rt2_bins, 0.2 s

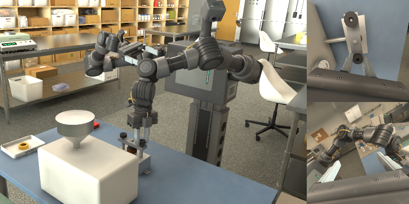R 443 -78 1265, 10 98 -14, 96 -14 -25, 110. L 620 48 975, 0 0 -100, -93 37 0, 28. Base. Camera 1436 659 1516, -77 -53 -34, -58 81 5

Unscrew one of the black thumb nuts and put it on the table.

0 128 128 128 128 128 128 0 128 128 128 128 128 211 209 128 128 128
